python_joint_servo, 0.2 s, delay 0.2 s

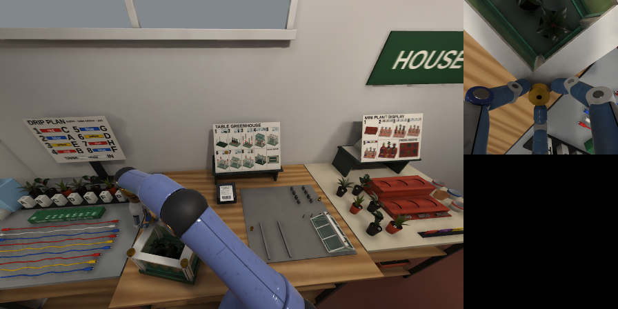R joints -53 50 -5 61 3 70 -46, 442 459 184, 0 0 -100, -8 100 0, 31, tips 0 -23 147, 21 12 146, -21 12 146. Torso joints 584. Base. Camera 27 143 805, 81 -8 -58, -10 -100 0
arm.servo_j([-0.918, 0.871, -0.079, 1.057, 0.061, 1.214, -0.807])
arm.gripper.move(0.031)
arm.move_thumb(0.000, -0.023, 0.147)
arm.move_index(0.021, 0.012, 0.146)
arm.move_middle(-0.021, 0.012, 0.146)
torso.move(0.584)
base.move(0.000, 0.000, 0.000)

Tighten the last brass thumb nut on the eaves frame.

arm.servo_j([-0.820, 0.872, 0.113, 1.057, -0.094, 1.214, -1.581])
arm.gripper.move(0.032)
arm.move_thumb(0.000, -0.024, 0.147)
arm.move_index(0.021, 0.011, 0.146)
arm.move_middle(-0.021, 0.011, 0.146)
